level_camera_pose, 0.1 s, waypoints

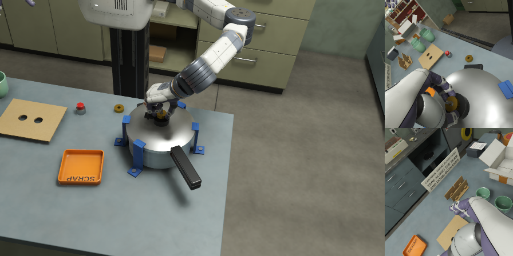R -449 622 1005, 50 58 -65, -87 33 -37, 96, tips 15 -12 123, 21 106 124, 4 106 125, -13 107 122, -28 104 102. L -14 822 844, 0 100 0, 92 0 -40, 22, tips 14 -27 124, 24 -64 125, 6 -64 125, -9 -40 64, -21 -39 58. Camera 1777, 7 72 69, 100 -9 0
R388656501550558435413533463096t500500500i500500500m500500500r500500500l500500500 L496706461500600500592500460022t500500500i500500500m500500500r500500500l500500500

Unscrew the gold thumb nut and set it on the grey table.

L496705461500600500596500529008t503484496i498509498m499508497r500500496l500500497
